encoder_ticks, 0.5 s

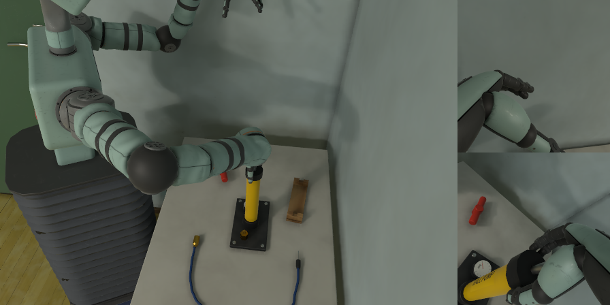R joints 87 97 -99 112 -69 39 131, 441 -329 982, -1 -1 -100, 62 78 -2, 57, tips 13 4 104, 18 74 105, 3 74 105. L joints 76 13 1 95 91 -109 88, 521 -19 1300, -13 -80 -58, -94 28 -18, 81, tips 13 10 103, 18 -89 104, 3 -90 105. Torso joints 271. Base. Camera 96 -1040 1799, 26 68 -69, 94 -35 0
3037,3154,925,3319,1264,2495,3543,57,13,4,104,18,74,105,3,74,105,2907,2199,2058,3123,3085,809,3044,81,13,10,103,18,-89,104,3,-90,105,271,0,0,2048

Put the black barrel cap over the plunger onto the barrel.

3020,3146,934,3302,1298,2519,3465,57,13,4,104,18,74,105,3,74,105,2909,2199,2057,3122,3084,810,3045,81,13,10,103,18,-89,104,3,-90,105,271,0,0,2048
